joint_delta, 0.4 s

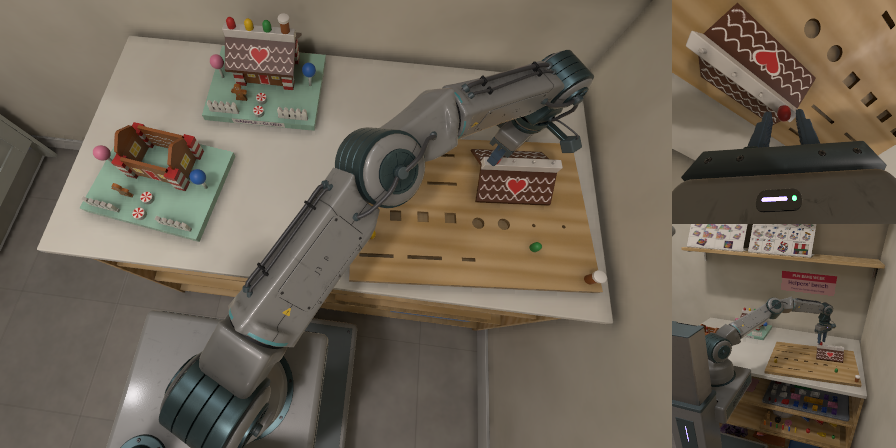R joints 24 70 -50 44 47 80 74, 597 -453 122, 0 -1 -100, -76 65 0, 33. Torso joints 524. Base. Camera 144 -149 797, 34 5 -94, 13 -99 0

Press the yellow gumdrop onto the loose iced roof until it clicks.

R382407455725486436448500 B500500500
